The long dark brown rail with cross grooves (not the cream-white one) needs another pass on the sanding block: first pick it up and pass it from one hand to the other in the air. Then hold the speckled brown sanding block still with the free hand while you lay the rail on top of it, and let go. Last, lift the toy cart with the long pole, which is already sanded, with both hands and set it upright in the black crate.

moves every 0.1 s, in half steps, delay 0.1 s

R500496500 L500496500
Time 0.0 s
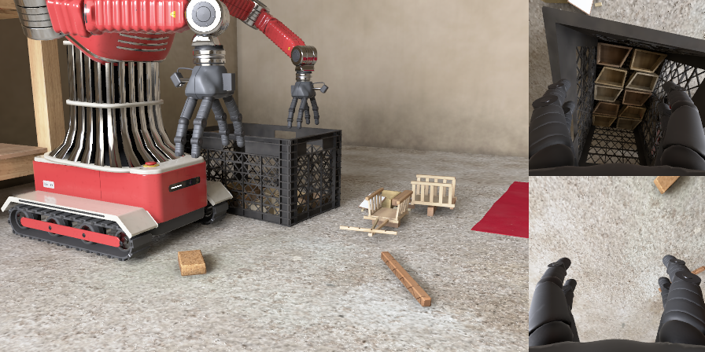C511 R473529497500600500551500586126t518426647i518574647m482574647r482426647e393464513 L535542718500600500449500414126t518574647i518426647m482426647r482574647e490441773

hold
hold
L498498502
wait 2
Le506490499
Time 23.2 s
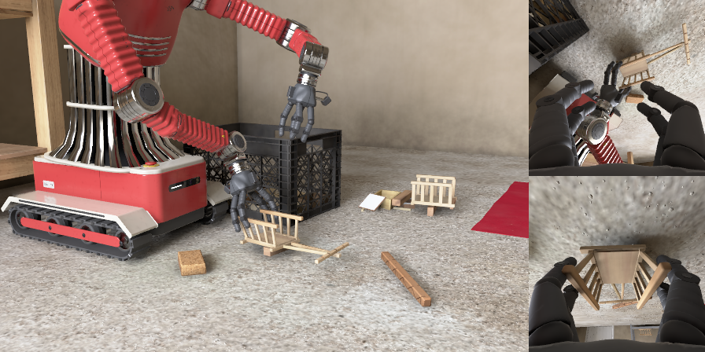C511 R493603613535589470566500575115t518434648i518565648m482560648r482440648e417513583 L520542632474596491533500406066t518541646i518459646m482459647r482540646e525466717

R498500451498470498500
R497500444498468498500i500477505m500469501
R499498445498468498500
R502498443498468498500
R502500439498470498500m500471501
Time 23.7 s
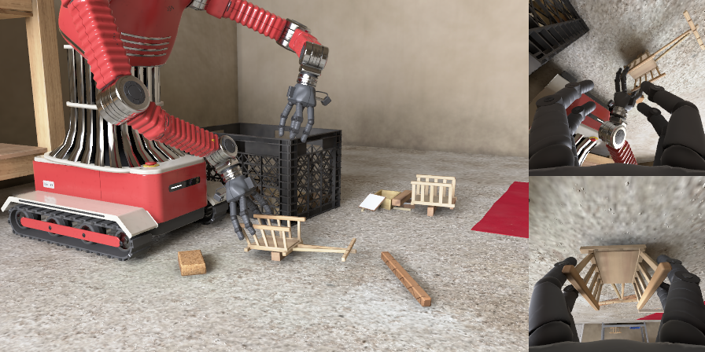C511 R493603601543588479544499590115t518435648i518566648m482561648r482441648e413511569 L520542632474596491533500406066t518541646i518459646m482459647r482540646e525466717

R503500437498470498500
R507498428498468498500e500470433
R508498420498468498500t500513503m500470501e504464429
R512498415498470500500 Le502494498
R512498411500472500500
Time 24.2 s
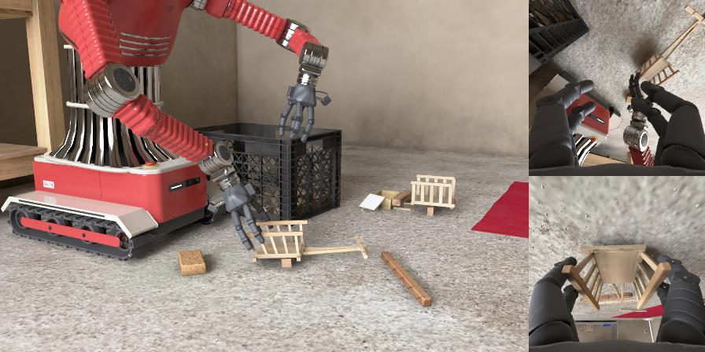C511 R495603582549587493515500599115t518434648i518566648m482561648r482441648e412503548 L520542632474596491533500406066t518541646i518459646m482459647r482540646e525466717

R515496417500478500500
R510496431500486500500
R509496455500492500500
R503496476
hold
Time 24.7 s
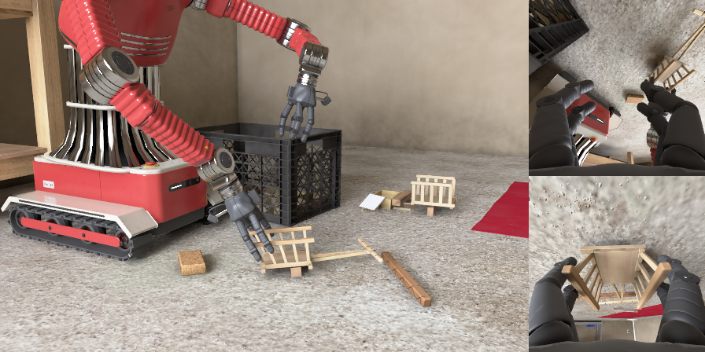C511 R498603567550587499502499600115t518434648i518566648m482561648r482441648e414496541 L520542632474596491533500406066t518541646i518459646m482459647r482540646e526465716

hold
hold
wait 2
R501498504
hold
R500498502
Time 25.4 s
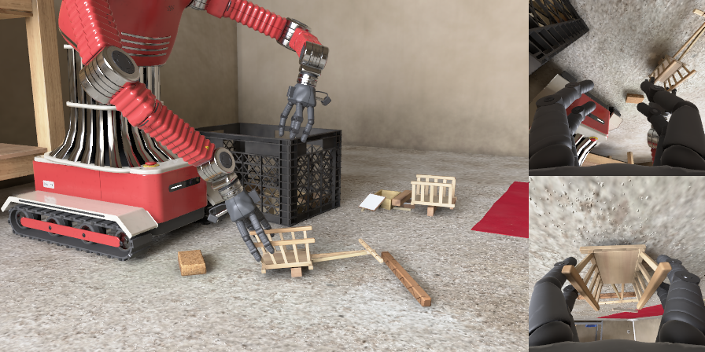C511 R498603567550587499502500600115t518434648i518566648m482560648r482441648e414496541 L520542632474596491533500406066t518541646i518459646m482459647r482540646e526465716

hold
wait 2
Re489510506
Re477520512
Re472526517
Re472526519
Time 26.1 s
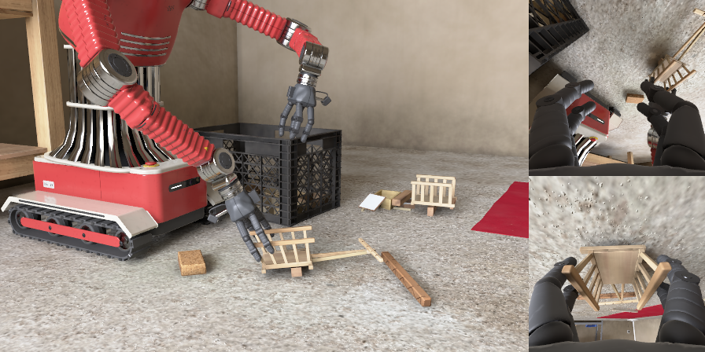C511 R498603567550587499502499600115t518434648i518566648m482560648r482441648e410499542 L520542632474596491533500406066t518541646i518459646m482459647r482540646e526465717

Re473526523
Re472526525
Ri500478504m500469501e474524527
Re475524530
R500496500e475524532
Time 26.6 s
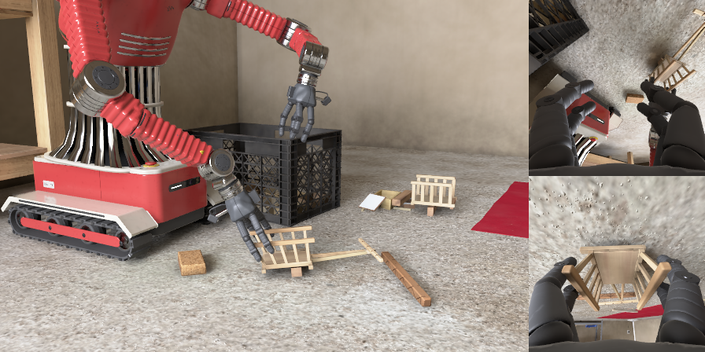C511 R498603567550587499502499600115t518434648i518565648m482560648r482441648e403505548 L520542632474596491533500406066t518541646i518459646m482459647r482540646e526465717

Re477524532
Re479524534
Re482522537
R514498501
R532500503502502500500
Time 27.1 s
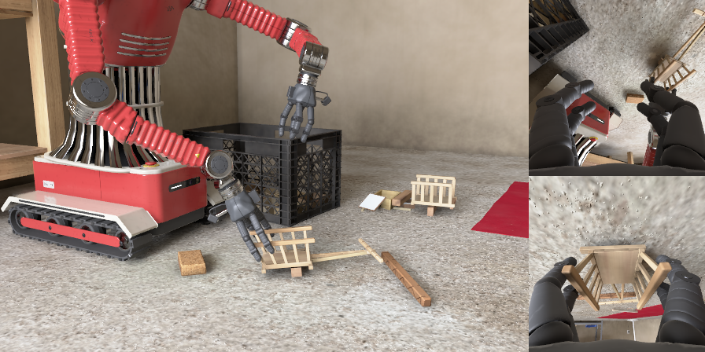C511 R498603567549587500502499600114t518434648i518565648m482560648r482441648e399510556 L520541632474596491533500406066t518541646i518459646m482459647r482540646e526465717

R546500503504502499500
R548498504506500499500
R547496502510500500500
R549492500512500500500
R545492499515500499500i500480504m500468501r500531501
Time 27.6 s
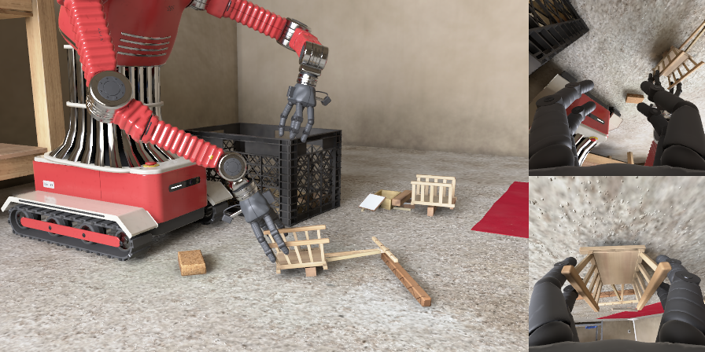C511 R509604568550587504503493600114t518434648i518565648m482560648r482441648e412508558 L520542632474596491533500406066t518541646i518459646m482459647r482540646e526465717

R540492496516500499500m500469501
R532492494516500501500
R530490494518500504500
R526490495515500507500
R522488494512500511500
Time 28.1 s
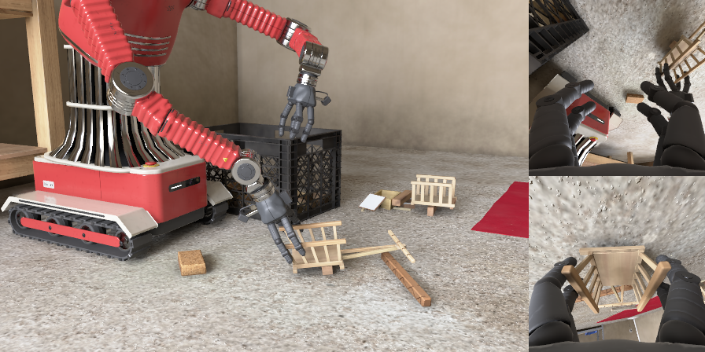C511 R518602567549586516504479598114t518435648i518565648m482560648r482441648e424503559 L520542632474596491533500406066t518541646i518459646m482459647r482540646e526465716

R517486497510498512500
R515486499509498514500
R513486499507500516500m500470502r500528502
R513484499505500515500t500512503r500530501
R506488499504500511500
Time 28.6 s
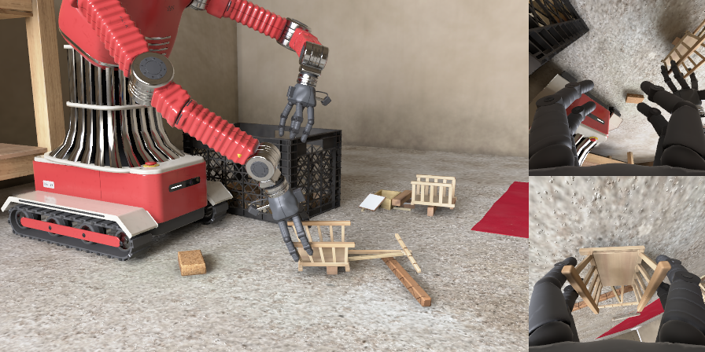C511 R522600566538590523507473596114t518435648i518565648m482560648r482442648e436497563 L520542632474596491533500406066t518541646i518459646m482459647r482540646e526465716

R502492500m500467501r500529501
R500494500500500502500
Rm500469501
hold
hold
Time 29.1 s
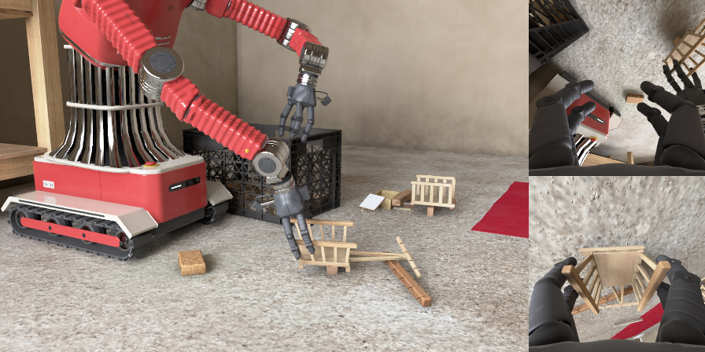C511 R523599566534591524508472596114t518435648i518564648m482560648r482441648e438496564 L520542632474596491533500406066t518541646i518459646m482459647r482540646e526465717

hold
hold
R498496500
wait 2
R498496500
hold
R496496497502500500500
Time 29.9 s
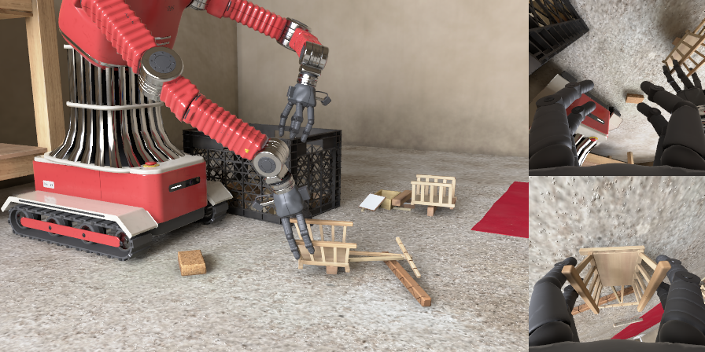C511 R523599566534591524508472596114t518435648i518564648m482560648r482442648e437496563 L520542632474596491533500406066t518541646i518459646m482459647r482540646e526465717

R489494492507500504500
R480492486511500504500
R466492485510498502500
R454494486506496501500
R448496485502496500500i500481504m500468501r500530501
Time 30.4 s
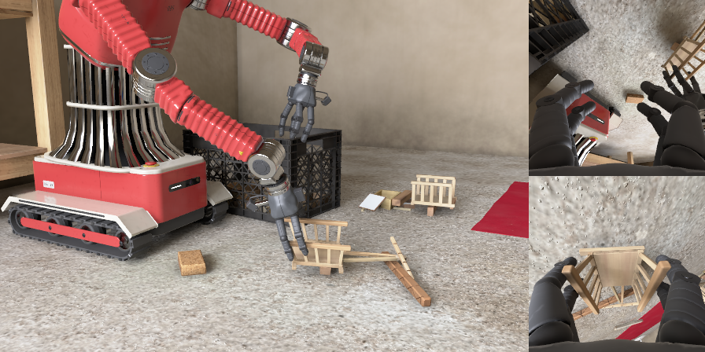C511 R518598564532590530507466594114t518435648i518564648m482560648r482442648e434497560 L520542632474596491533500406066t518541646i518459646m482459647r482540646e526465717

R448496485500496500500
R448496485500496500500
R450496486
R450496486502496500500
R450496484
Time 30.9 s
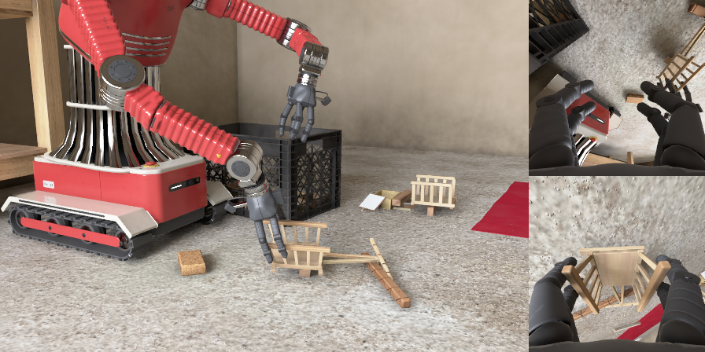C511 R503598559531590531504466594114t518435648i518565648m482560648r482442648e415501548 L520542632474596491533500406066t518541646i518459646m482459647r482540646e526465717

R452496484500496500500
R456498487i500482504r500529501
R475496493
R493496496502500500500
hold
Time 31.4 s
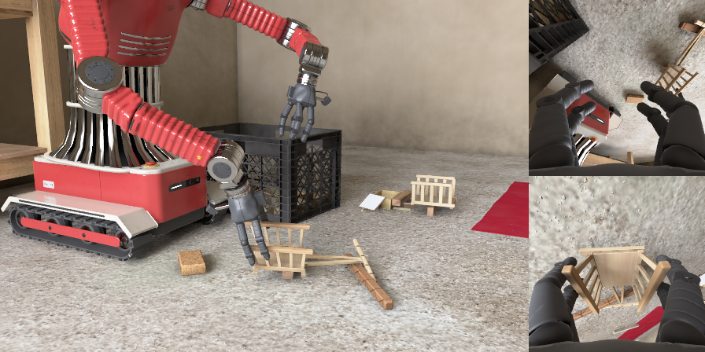C511 R495598557530590532502466594114t518435648i518565648m482560648r482442648e407502544 L520542632474596491533500406066t518541646i518459646m482459647r482540646e526465717

hold
R475498491500498500500
R450500484
R432500476500496500500
R428498475500496500500
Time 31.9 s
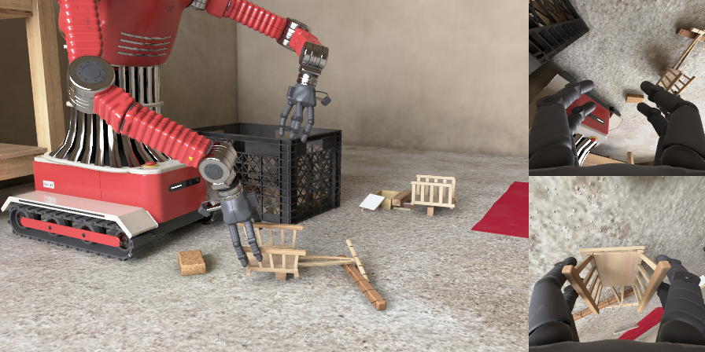C511 R486598554529590533500466594114t518435648i518565648m482560648r482442648e400501541 L520542632474596491533500406066t518541646i518459646m482459647r482540646e526465716

R428496471500496500500r500530501
R428498471500494500500
R428498471500494500500
R428498471500496500500
R427496468500496500500
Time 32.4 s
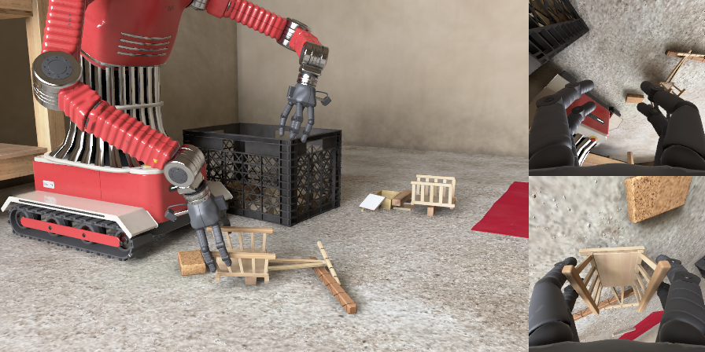C511 R468598546528590534496466594114t518435648i518565648m482560648r482442648e384498535 L520542632474596491533500406066t518541646i518459646m482459647r482540646e526465716

R430496471502494500500
R427498468e455478478
R429498469500496500500
R429498467500496500500
R433496468500494500500
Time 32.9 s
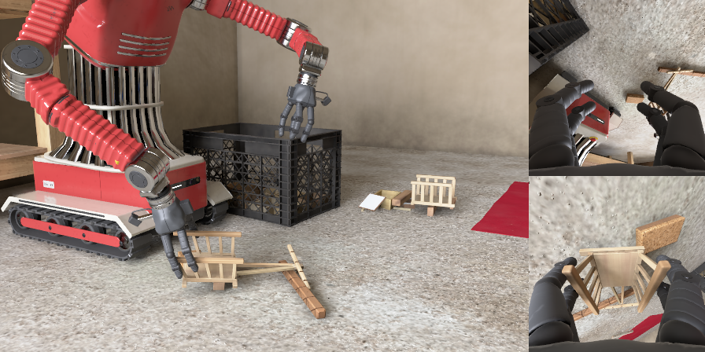C511 R451598539527590535492466594114t518435648i518565648m482560648r482442648e374493531 L520542632474596491533500406066t518541646i518459646m482459647r482540646e526465716

R432496465
R430496465500496500500
R432498465500496500500
R432498463500494500500
R437498467
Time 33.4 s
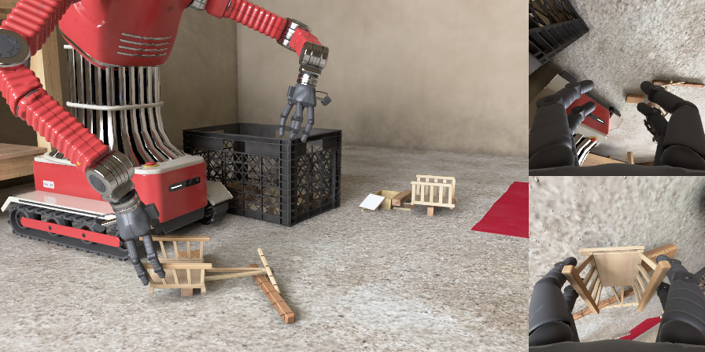C511 R434598530525590536488466593114t518435648i518565648m482560648r482442648e364488528 L520542632474596491533500406066t518541646i518459646m482459647r482540646e526465717

R445498470500496500500
R464502486495498495500
R480506500490498488500
R486510509485500483500
R486512509481500482500
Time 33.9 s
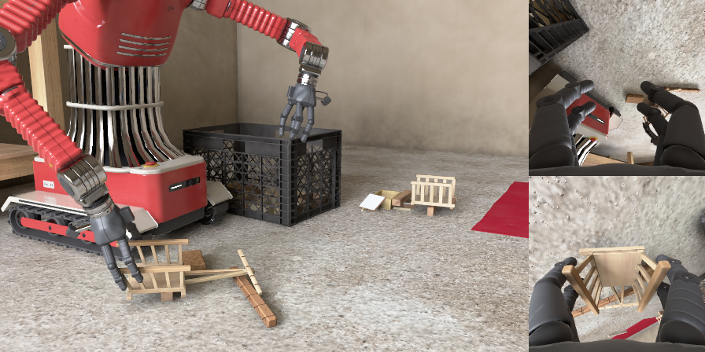C511 R423599525529590533483471594114t518435648i518565648m482560648r482442648e357485528 L520542632474596491533500406066t518541646i518459646m482459647r482540646e526465717

R485512511479502481500
R483512511477504483500
R473510505478512489500e473486505
R462506498481518494500
R451502490486522497500
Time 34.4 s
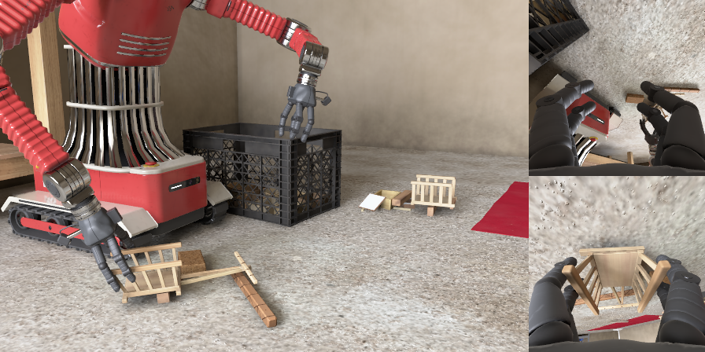C511 R417603526543590512488493599114t518435648i518565648m482560648r482442648e347482531 L520541632474596491533500406066t518541646i518459646m482459647r482540646e526465716

R443500488494526499500
R442496482498530500500
R444498482500530500500
R445498480500530500500
R449496479500528500500
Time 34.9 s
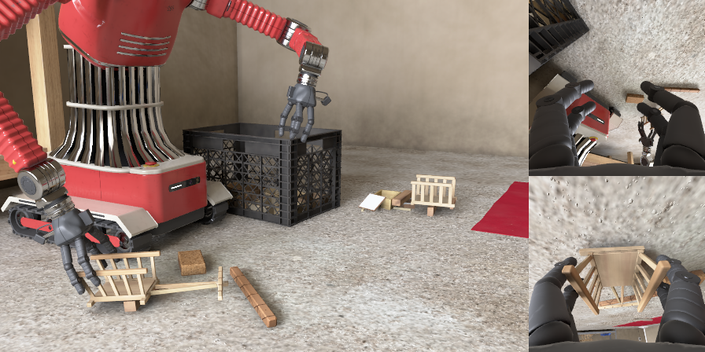C511 R404603522544590499510496599114t518435648i518565648m482560648r482442648e340479533 L520542632474596491533500406066t518541646i518459646m482459647r482540646e526465716

R451496480502528502500
R455494478501526506500
R463494482500522508500
R472494486501518506500
R486494491501510504500
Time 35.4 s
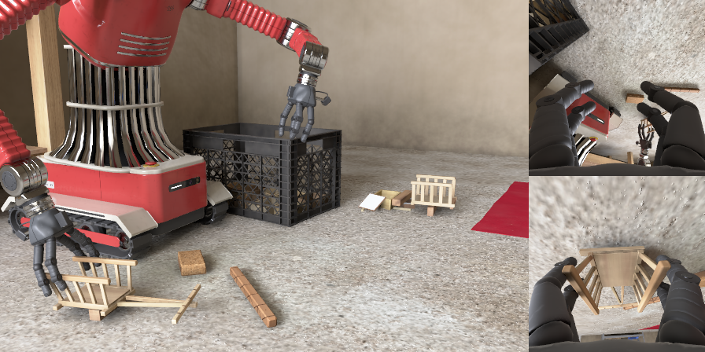C511 R392602517539592490534496594114t518435648i518565648m482560648r482442648e330479543 L520542632474596491533500406066t518541646i518459646m482459647r482540646e526465716

R495496497500504502500
hold
hold
Rt500511503i500483504m500467501
hold
R502498500
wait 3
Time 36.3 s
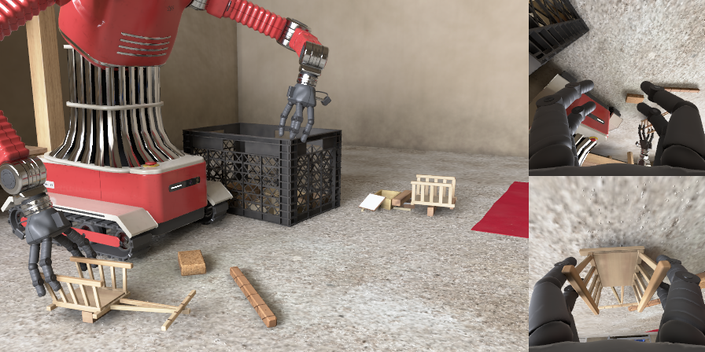C511 R392602516537592489535496593117t518433648i518566648m482561648r482441648e329480544 L520542632474596491533500406066t518541646i518459646m482459647r482540646e526465716

Rt500505502i500491503m500483503r500515502
Rt500501500i500500501m500500501r500500501
Rt500499500i500500501m500501500
Ri500499500r500500501
Ri500498501r500501500
Rt500501501i500498501m500500501r500501500
Rt500497500i500501501m500505500r500496500
Rt500496500i500502501m500509500r500489500
Rt500496500i500503500m500508499r500488499
Rt500498500r500493499
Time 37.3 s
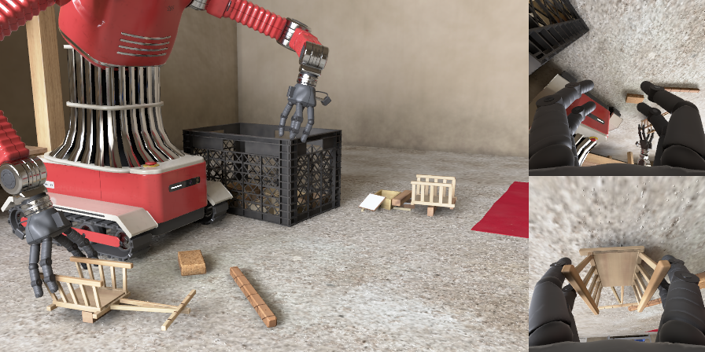C511 R392602516538592489535496593126t518425647i518574647m482571647r482428648e329480544 L520542632474596491533500406066t518541646i518459646m482459647r482540646e526465716

Rr500499499
Rt500502500i500499500
R500498502t500503500
R500494502
R495482503t500502500
R489466502
R491444504e466462505
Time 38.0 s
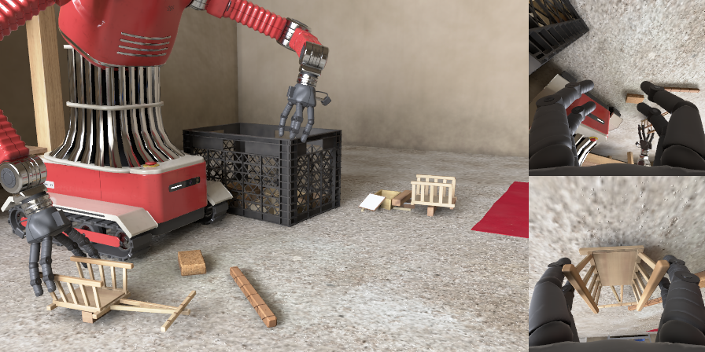C511 R391600517538592489536496593126t518427647i518574647m482573647r482428647e327477544 L520542632474596491533500406066t518541646i518459646m482459647r482540646e526465716

R497424505e462452504
R501430504t500499500e469456502
R502460502e486476497
Ri500499500e496494499
hold
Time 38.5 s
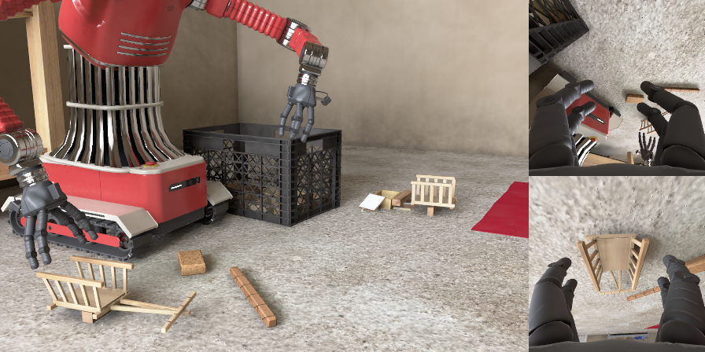C511 R390587518537592489536496593126t518427647i518574647m482573647r482428647e321469545 L520542632474596491533500406066t518541646i518459646m482459647r482540646e526465716

hold
R529496508t500504500i500497500m500498500r500503500 L491500492
R560490517500502500500t500507500i500494500m500494500r500506500 L483504482
R591482525502506500500t500510500i500491500m500491500r500509500 L475510474
R606474530502510502500t500510499i500490499m500490499r500510499e528574541 L471510472498500500500
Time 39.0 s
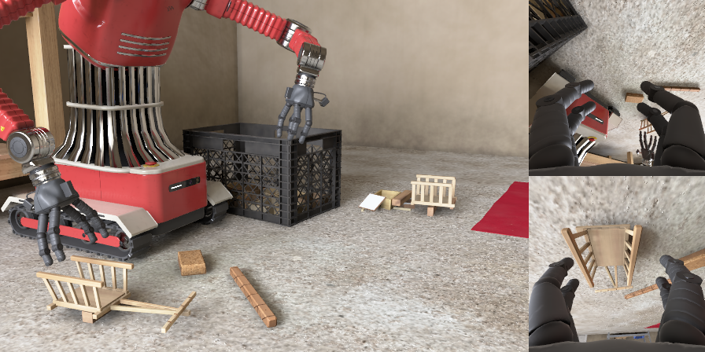C511 R398586520537592489536496593120t518432647i518568647m482568647r482432647e321473547 L518542629474596491533500406066t518541646i518459646m482459647r482540646e526466715

R620470533503514505500t500508499i500490499m500490499r500511499e544586542 L464512466
R622470533505518505500t500507500i500490500m500490500r500510500 L463514464498500502500
R624474534505522505500t500506500i500490500m500490500r500510500 L460516459498498502500
R627478537507526506500t500506500i500489500m500489500r500511500 L456516454
R623488538509528506500t500506500i500489500m500489500r500512500 L459514453
